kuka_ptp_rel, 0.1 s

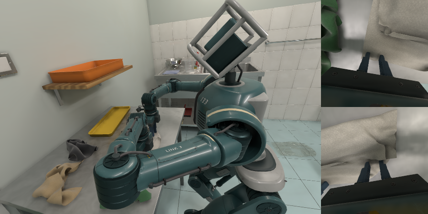R joints 85 28 -84 110 87 -94 85, 398 -61 838, 0 1 -100, -7 -100 -1, 26. L joints 100 44 -102 122 94 -82 69, 370 147 835, 0 0 -100, -13 -99 0, 27. Torso joints 270. Base. Camera 121 606 1330, 28 -86 -42, -96 -26 -10

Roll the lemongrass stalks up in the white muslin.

R: PTP_REL {A1 -0.13, A2 0.00, A3 -0.09, A4 -0.01, A5 -0.15, A6 0.10, A7 -0.01}
L: PTP_REL {A1 -0.08, A2 -0.01, A3 -0.04, A4 0.01, A5 -0.10, A6 0.06, A7 0.02}
